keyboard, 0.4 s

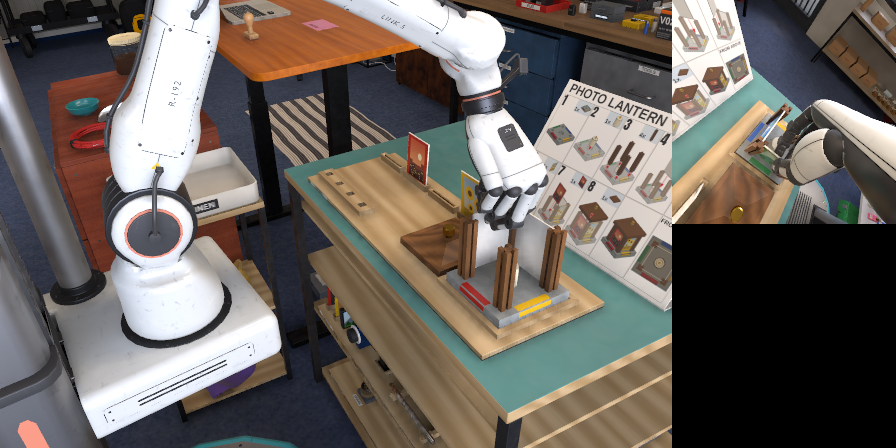R 241 533 833, -13 96 23, 50 26 -82, 0, tips 21 49 177, 30 67 170, 5 65 168, -14 61 79, -31 60 72. Base. Camera 688, -4 54 84, 100 7 0

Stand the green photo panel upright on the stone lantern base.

> f9
